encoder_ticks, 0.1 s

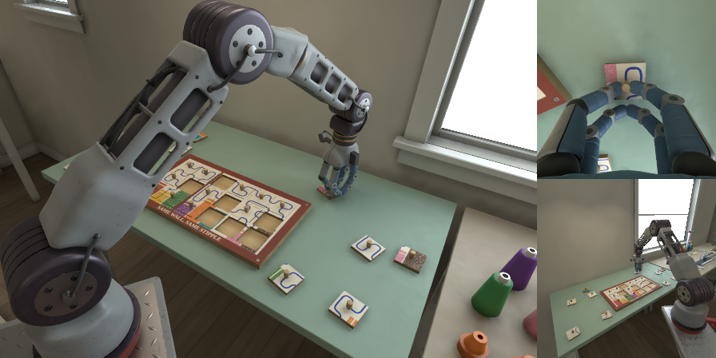R joints 74 45 81 0 54 6, 489 -630 29, 0 0 -100, 18 -98 0, 7, tips 18 -12 147, 18 11 147, -18 6 145, -18 -6 145. Torso joints 334. Base. Camera -123 -160 604, 74 -32 -59, -39 -92 1
2887,2559,2966,2046,2667,2115,7,18,-12,147,18,11,147,-18,6,145,-18,-6,145,334,0,0,2048

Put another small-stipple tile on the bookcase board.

2887,2550,2964,2046,2679,2115,0,18,-2,143,18,-4,141,-18,-5,141,-18,4,141,334,0,0,2048
